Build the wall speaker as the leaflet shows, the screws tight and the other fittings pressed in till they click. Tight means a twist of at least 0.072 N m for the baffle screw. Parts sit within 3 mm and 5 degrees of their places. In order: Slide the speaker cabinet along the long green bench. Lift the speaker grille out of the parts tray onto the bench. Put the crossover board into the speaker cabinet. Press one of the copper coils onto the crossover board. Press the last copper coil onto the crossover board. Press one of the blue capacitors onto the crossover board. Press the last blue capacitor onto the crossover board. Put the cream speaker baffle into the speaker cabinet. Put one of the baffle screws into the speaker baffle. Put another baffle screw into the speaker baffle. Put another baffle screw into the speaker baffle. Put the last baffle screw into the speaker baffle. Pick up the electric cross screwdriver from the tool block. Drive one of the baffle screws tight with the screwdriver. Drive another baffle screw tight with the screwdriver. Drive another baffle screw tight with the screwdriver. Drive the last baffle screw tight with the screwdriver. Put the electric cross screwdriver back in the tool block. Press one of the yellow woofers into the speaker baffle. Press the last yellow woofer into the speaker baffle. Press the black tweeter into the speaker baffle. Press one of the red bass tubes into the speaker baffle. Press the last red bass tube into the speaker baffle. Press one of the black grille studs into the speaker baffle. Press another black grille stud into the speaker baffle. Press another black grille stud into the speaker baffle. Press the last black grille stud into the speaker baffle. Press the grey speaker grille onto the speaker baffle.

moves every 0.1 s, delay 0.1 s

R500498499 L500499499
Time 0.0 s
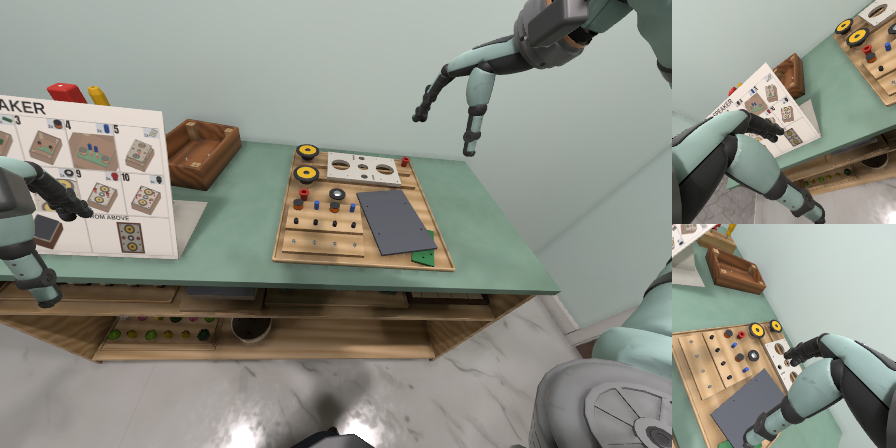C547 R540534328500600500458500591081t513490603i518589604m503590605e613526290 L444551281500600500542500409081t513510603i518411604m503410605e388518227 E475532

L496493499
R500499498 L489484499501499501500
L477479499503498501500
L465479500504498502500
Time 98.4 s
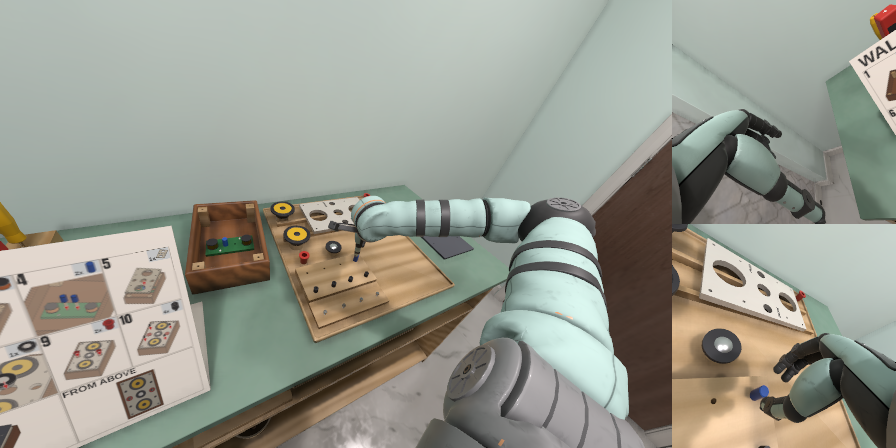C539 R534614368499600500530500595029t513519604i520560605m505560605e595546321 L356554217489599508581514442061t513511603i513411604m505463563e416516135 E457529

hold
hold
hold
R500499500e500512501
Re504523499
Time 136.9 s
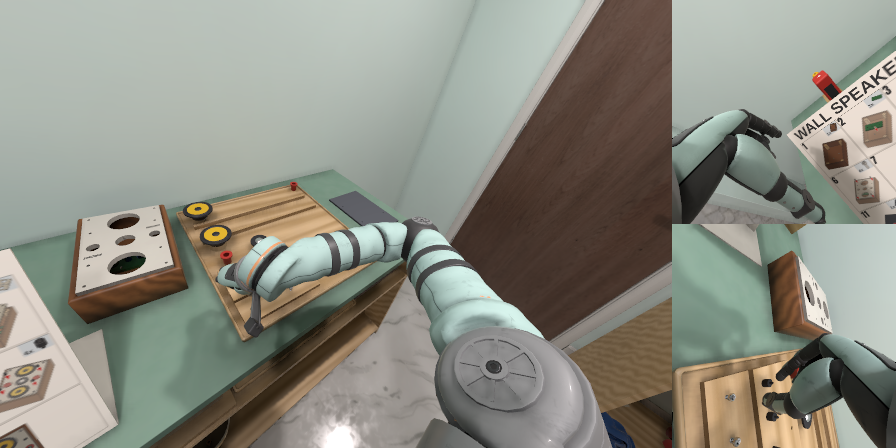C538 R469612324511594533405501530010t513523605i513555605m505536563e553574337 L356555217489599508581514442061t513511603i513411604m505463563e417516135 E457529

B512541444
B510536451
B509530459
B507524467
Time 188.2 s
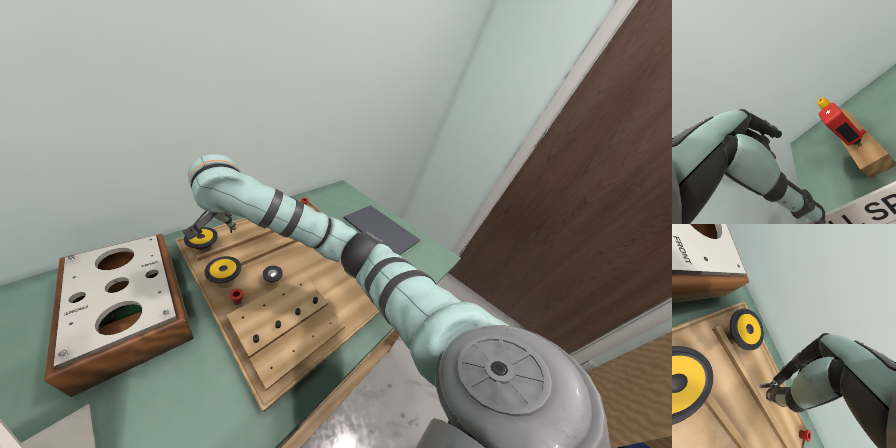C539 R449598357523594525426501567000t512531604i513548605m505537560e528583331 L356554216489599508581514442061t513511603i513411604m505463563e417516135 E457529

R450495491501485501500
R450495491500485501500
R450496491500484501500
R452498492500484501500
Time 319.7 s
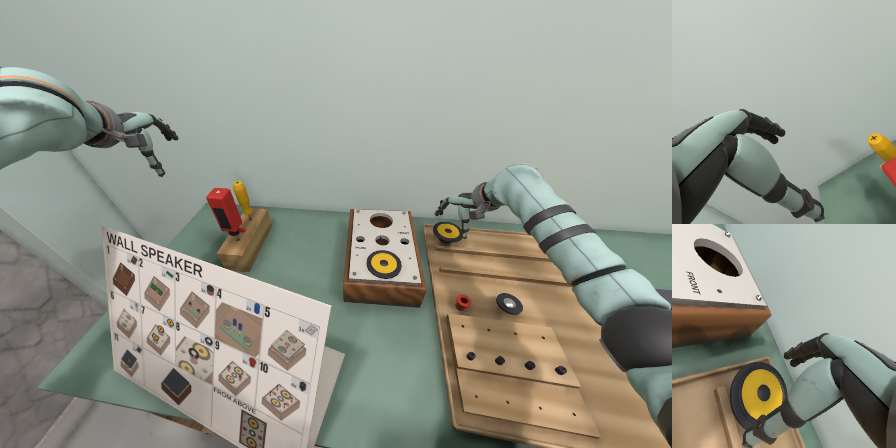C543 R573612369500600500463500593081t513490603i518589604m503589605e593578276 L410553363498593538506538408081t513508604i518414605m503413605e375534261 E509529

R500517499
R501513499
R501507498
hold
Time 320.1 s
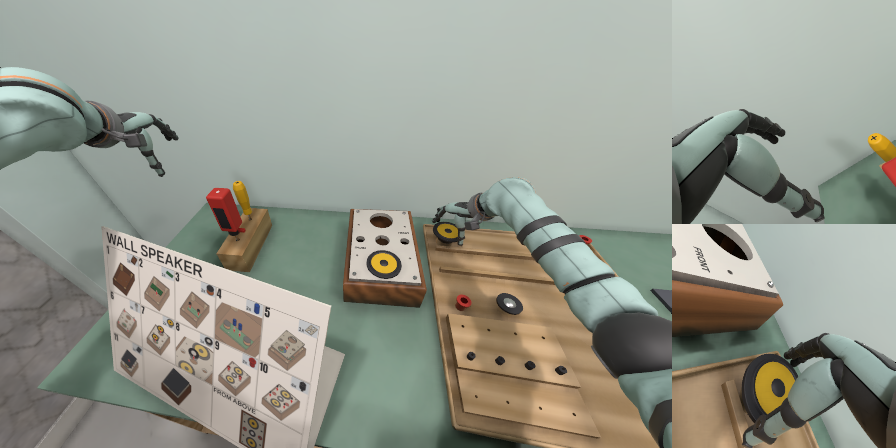C543 R573619369500600500462500593081t513490603i518589604m503589605e592581276 L410553363498593538506538408081t513508604i518414605m503413605e375534261 E509529

hold
hold
Rt500510501i500495501m500495500
hold
R501497499i500495501m500495500
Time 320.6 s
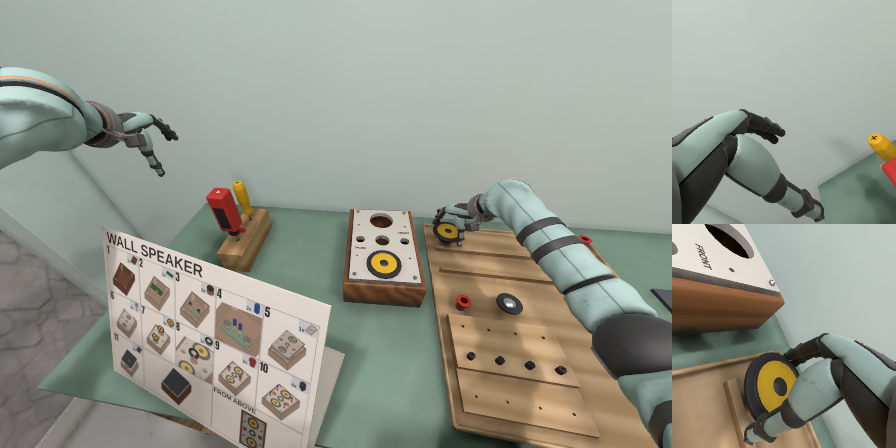C543 R573619369500600501462500593079t513494604i518586605m503587605e592582276 L410553363498593538506538408081t513508604i518414605m503413605e375534261 E509529

Rt499502501i500502500m500495500
Rm500495500
Rt500505501m500501500
Rt500514502i500497501m501500500
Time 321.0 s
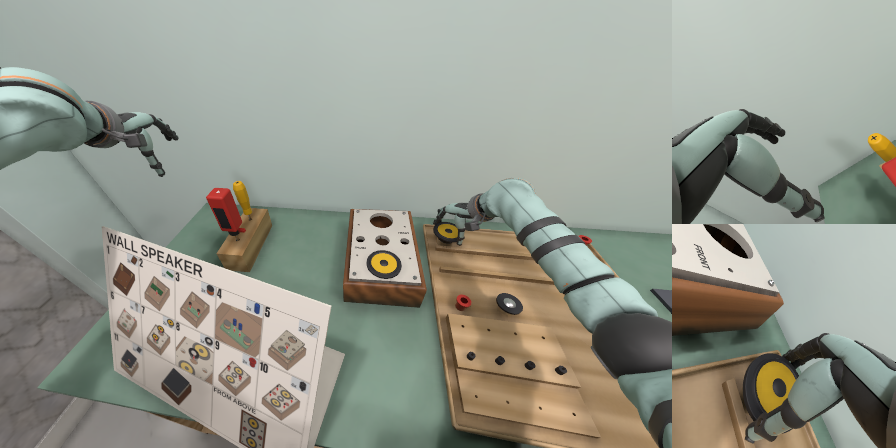C543 R574619369500600501462499593078t513493604i518585605m503582605e592581276 L410553363498593538506538408081t513508604i518414605m503413605e375534261 E509529

Rt501521501i500492502m500497500
Rt501524500i500488502m500492500
Rt501522500
Ri499487502
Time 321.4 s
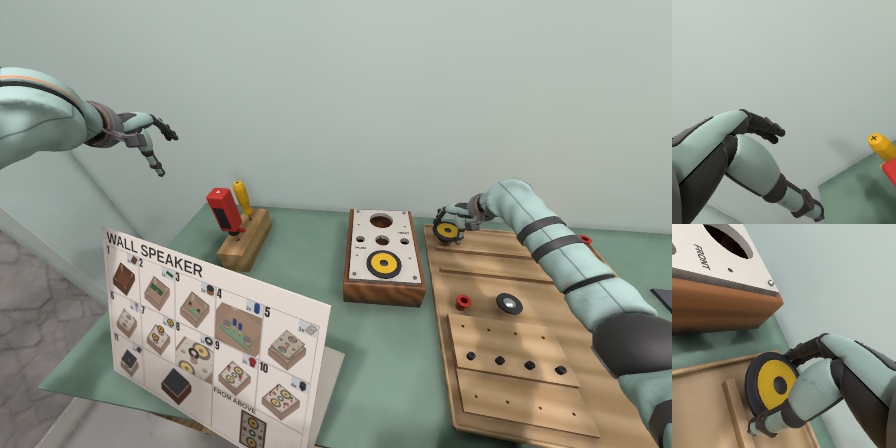C543 R574619369500600501462499593074t513498605i518585605m503584605e592581276 L410553363498593538506538408081t513508604i518414605m503413605e375534261 E509529

hold
R500498498
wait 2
R500487498
R498474499
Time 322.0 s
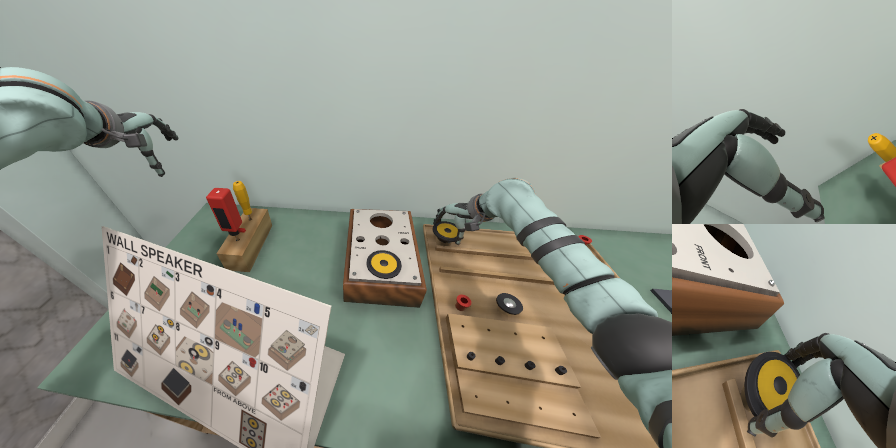C543 R573619369500600501462499593074t513498604i517585605m503584605e592582276 L410553363498593538506538408081t513508604i518414605m503413605e375534261 E509529

R491464499
R483457500
R474457501
R467461501
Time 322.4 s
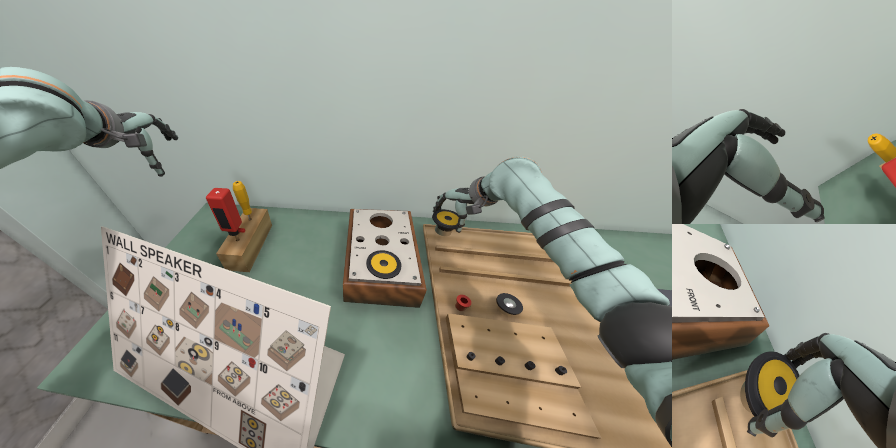C543 R569606370500600501463500593074t513498604i517585605m503584605e592576278 L410553363498593538506538408081t513508604i518414605m503413605e375534261 E509529

R461469502
R457475503
R454482503
R453488503
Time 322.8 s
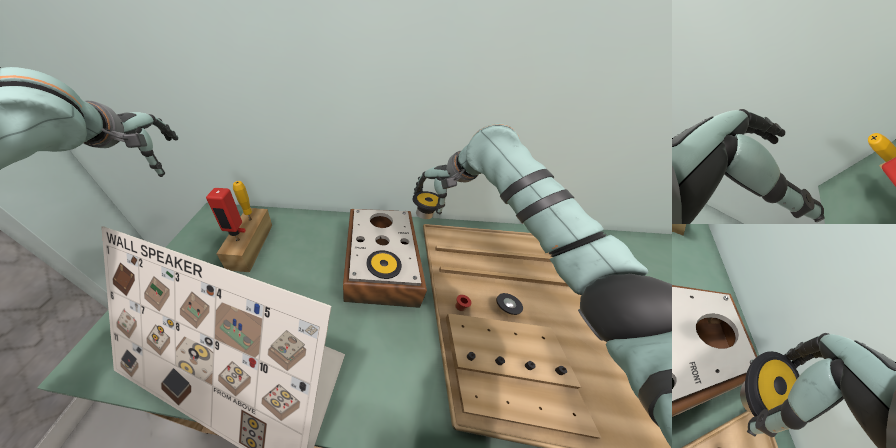C543 R552592371500600500463500593074t513498604i517585605m503584605e584569283 L410553363498593538506538408081t513508604i518414605m503413605e375534261 E509529

R453495503500500501500
R456501502t499520501i501488503
R469508501
R483513500
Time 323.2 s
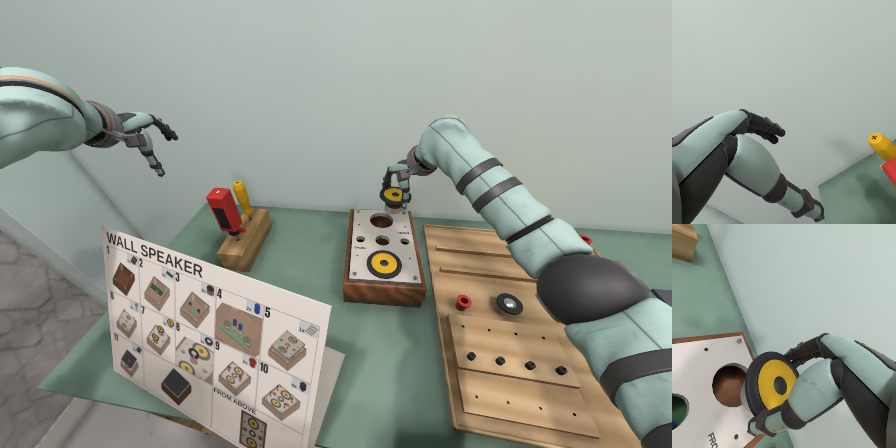C543 R532591373500600500463500593074t513498604i517585605m503584605e571566287 L410553363498593538506538408081t513508604i518414605m503413605e376534261 E509529

R493508498
R499501498t501522500i499489502
hold
hold
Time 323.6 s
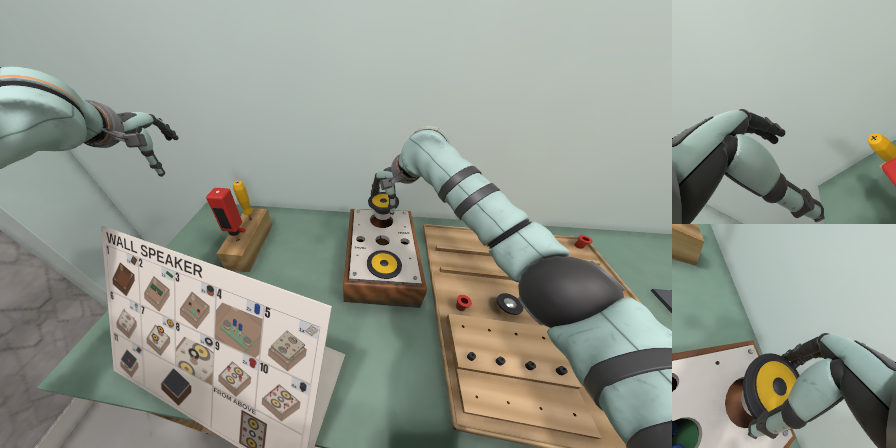C543 R527595373500600500463500593074t512497604i518584606m503584605e568568287 L410553363498593538506538408081t513508604i518414605m503413605e375534261 E509529

hold
Rt503522501
R502497497500501500500
hold
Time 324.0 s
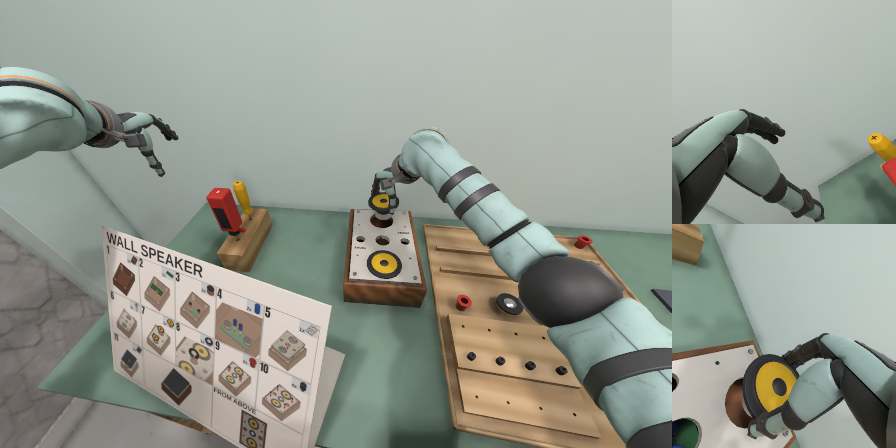C543 R527595374500600500463500593074t513497604i518584606m503583605e568568288 L410553363498593538506538408081t513508604i518414605m503413605e376534261 E509529

hold
hold
R501505498500499500500
R501512498500499499500e499502499
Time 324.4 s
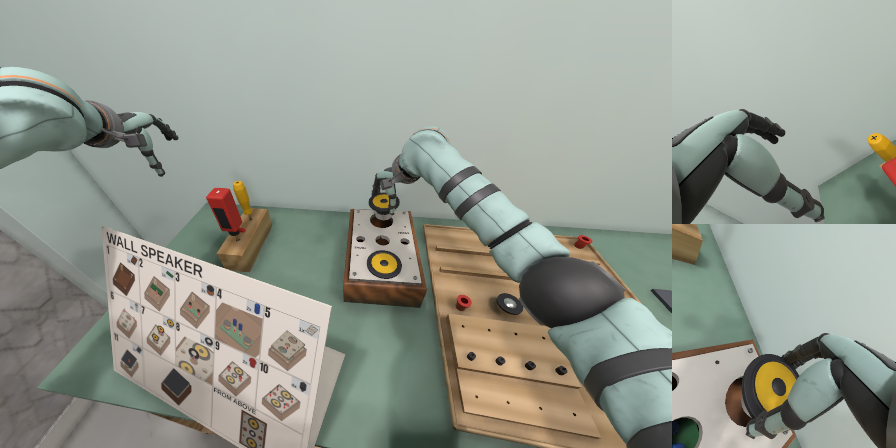C543 R527595373500600500463500593074t514496604i518584606m503583605e568568287 L410553363498593538506538408081t513508604i518414605m503413605e376534261 E509529

R501511498
R502506498
R501506498
R501507498
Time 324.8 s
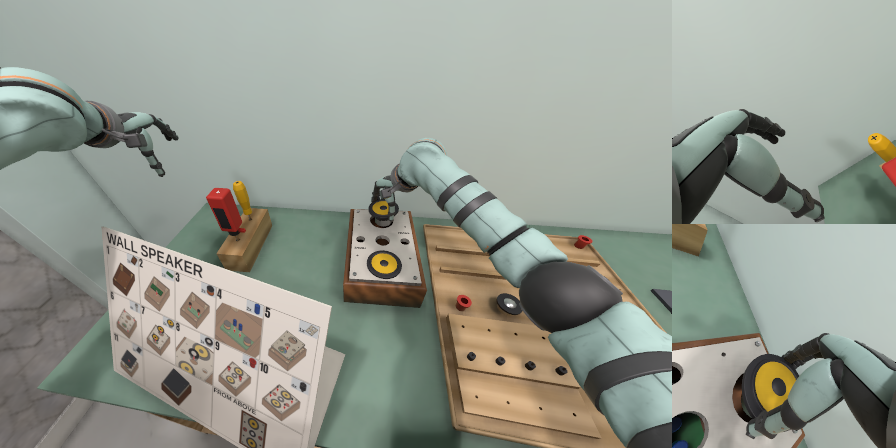C543 R527601373501600500463500593074t514496604i518584606m503583605e569570287 L410553363498593538506538408081t513508604i518414605m503413605e375534261 E509529

R501509498
R500510498
R501511497
R501510497
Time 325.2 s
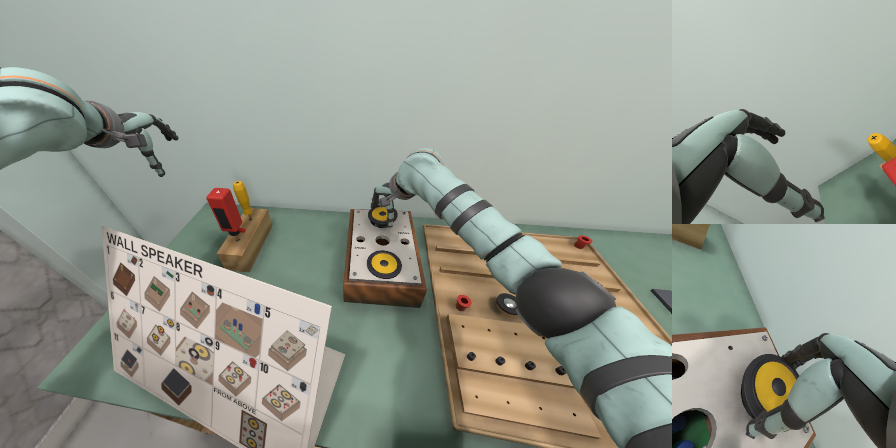C543 R527606373501600500463500593074t514496604i518584606m503583605e569572286 L410553363498593538506538408081t513508604i518414605m503413605e376534261 E509529

R500505498
hold
hold
R501498498t500517501i499493501m500496500
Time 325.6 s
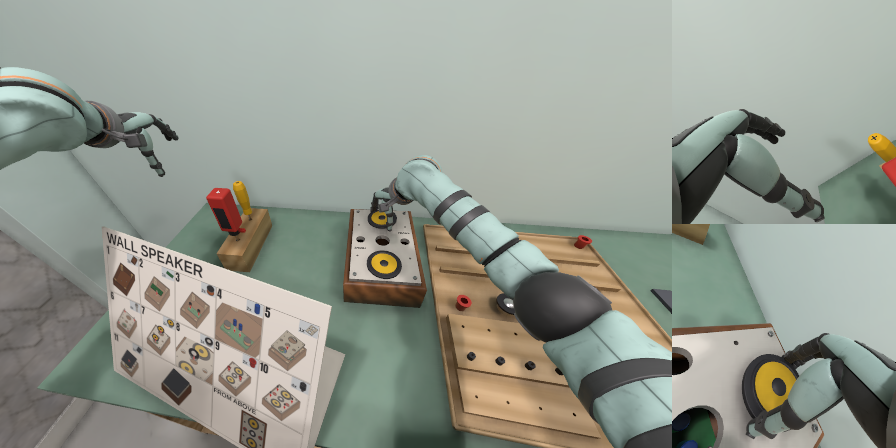C543 R527609373501600500463500593074t514496604i518584606m503582605e568574286 L410553363498593538506538408081t513508604i518414605m503413605e375534261 E509529

Rt500506501i500498501m500499500
Rt500499500i500501500m500501500
Rt500499500i500501500m500501500
Rt500499500i500501499m500502500
